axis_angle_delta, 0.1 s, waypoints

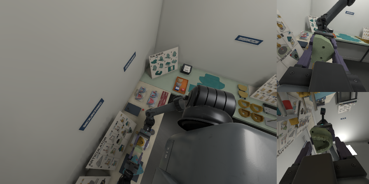R 165 -38 177, 0 100 0, -100 0 0, 72. L 165 5 176, 1 -100 -1, -100 -1 0, 61. Base. Camera 188 -58 1018, 21 -43 -88, -90 -43 0

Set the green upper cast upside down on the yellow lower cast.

right position: -0.9 -3.6 0.0; rotation: -0.54 -0.71 0.46 12.1
left position: 0.0 -0.5 0.0; rotation: 1.00 0.01 0.00 3.5; gripper: 5.1
base: 0.0 0.0 0.0
